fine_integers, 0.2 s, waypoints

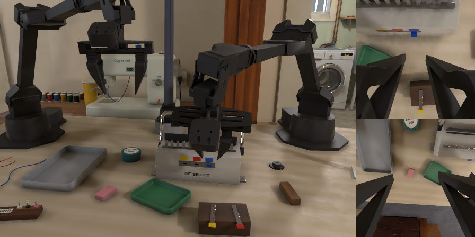R 342 -85 224, -3 -1 -100, 1 100 -1, 66. L 404 110 97, -30 3 -95, 18 98 -3, 30. Camera 955 60 349, -95 -3 -30, -3 100 -1
34164,-8529,22404,-89,-31105,119,6600,40397,11011,9696,-2673,-28245,-7,3000

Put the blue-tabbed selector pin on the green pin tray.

34128,-8512,22408,-86,-31088,99,6600,40367,10958,9161,-2690,-28241,-32,3002
